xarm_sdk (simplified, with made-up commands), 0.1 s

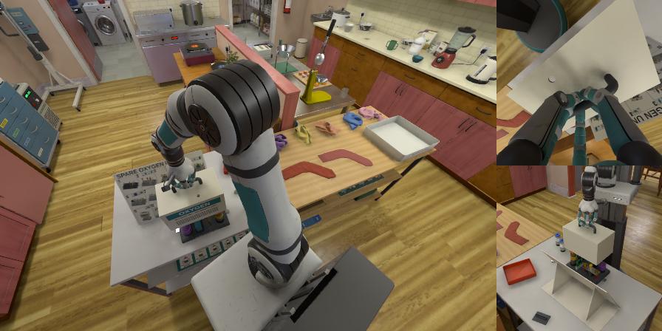R 500 73 372, 1 0 -100, 96 -26 1, 23, tips 0 -5 146, 12 -2 148, 15 22 147, -14 23 146, -10 -2 151. Base. Camera 3 140 1018, 50 -40 -77, -62 -79 0
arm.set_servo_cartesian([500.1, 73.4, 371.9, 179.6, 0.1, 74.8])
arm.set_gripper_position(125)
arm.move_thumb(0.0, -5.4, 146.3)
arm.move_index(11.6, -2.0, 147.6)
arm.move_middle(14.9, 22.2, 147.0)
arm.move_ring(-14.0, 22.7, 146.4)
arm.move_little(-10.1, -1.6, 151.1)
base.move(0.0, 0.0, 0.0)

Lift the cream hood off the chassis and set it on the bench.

arm.set_servo_cartesian([502.9, 87.2, 402.6, 179.8, 0.2, 74.8])
arm.set_gripper_position(46)
arm.move_thumb(0.0, -2.4, 144.3)
arm.move_index(5.4, -0.3, 143.8)
arm.move_middle(12.8, 18.2, 145.5)
arm.move_ring(-13.6, 18.4, 145.1)
arm.move_little(-0.5, 1.2, 146.4)
